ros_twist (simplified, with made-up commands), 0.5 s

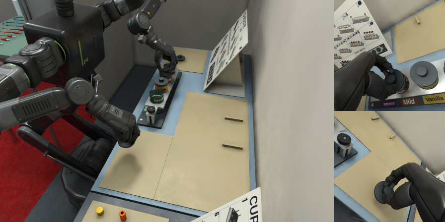R 364 -313 87, 0 1 -100, 98 19 0, 14, tips 15 30 124, 24 59 125, 6 61 125, -10 42 57, -22 41 52. L 395 88 119, 3 -5 -100, -96 -27 -1, 27, tips 15 -26 124, 24 -68 125, 6 -68 125, -10 -42 58, -22 -41 52. Base. Camera 630 -805 660, -19 74 -65, 97 25 0

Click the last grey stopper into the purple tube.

right_twist: {linear: {x: 0.024, y: 0.169, z: 0.060}, angular: {x: 0.00, y: 0.00, z: -0.30}}
right_gripper: {position: 0.000}
right_thumb: {thumb_x: 0.002, thumb_y: 0.004, thumb_z: -0.001}
right_index: {index_x: -0.002, index_y: -0.004, index_z: 0.000}
right_middle: {middle_x: -0.002, middle_y: -0.002, middle_z: -0.001}
right_ring: {ring_x: 0.000, ring_y: 0.000, ring_z: 0.000}
right_little: {little_x: 0.000, little_y: 0.000, little_z: 0.000}
left_twist: {linear: {x: 0.001, y: 0.055, z: 0.073}, angular: {x: 0.02, y: 0.01, z: 0.05}}
left_gripper: {position: 0.032}
left_thumb: {thumb_x: 0.000, thumb_y: -0.002, thumb_z: 0.000}
left_index: {index_x: 0.000, index_y: 0.000, index_z: 0.000}
left_middle: {middle_x: 0.000, middle_y: 0.002, middle_z: 0.000}
left_ring: {ring_x: 0.000, ring_y: 0.002, ring_z: 0.010}
left_little: {little_x: 0.001, little_y: 0.001, little_z: 0.006}
cmd_vel: {linear: {x: 0.000, y: 0.000}, angular: {z: 0.000}}
